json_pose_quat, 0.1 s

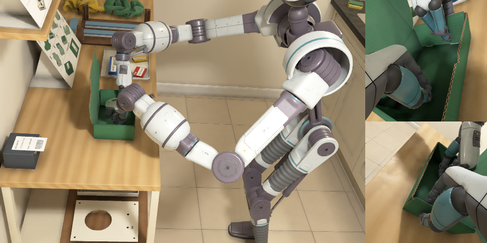R 737 -114 48, 0 -11 -99, 5 99 -11, 9, tips 22 43 153, 23 86 154, 9 57 81. L 766 56 23, 0 -1 -100, -63 78 -1, 0, tips 20 -48 153, 26 -64 154, 9 -54 85. Base. Camera 722 1582 1246, -12 -78 -61, -99 7 11
{"right": {"position": [0.737, -0.114, 0.048], "rotation": [0.000, 0.023, 0.998, -0.056], "gripper": 0.009, "thumb": [0.022, 0.043, 0.153], "index": [0.023, 0.086, 0.154], "middle": [0.009, 0.057, 0.081]}, "left": {"position": [0.766, 0.056, 0.023], "rotation": [0.001, -0.335, 0.942, -0.003], "gripper": 0.000, "thumb": [0.020, -0.048, 0.153], "index": [0.026, -0.064, 0.154], "middle": [0.009, -0.054, 0.085]}, "base": [0.000, 0.000, 0.000]}

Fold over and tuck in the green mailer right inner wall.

{"right": {"position": [0.740, -0.117, 0.051], "rotation": [0.002, 0.023, 1.000, 0.010], "gripper": 0.007, "thumb": [0.022, 0.044, 0.152], "index": [0.023, 0.084, 0.153], "middle": [0.009, 0.057, 0.080]}, "left": {"position": [0.765, 0.057, 0.004], "rotation": [-0.003, -0.334, 0.942, 0.003], "thumb": [0.023, -0.070, 0.145], "index": [0.029, -0.044, 0.146]}}
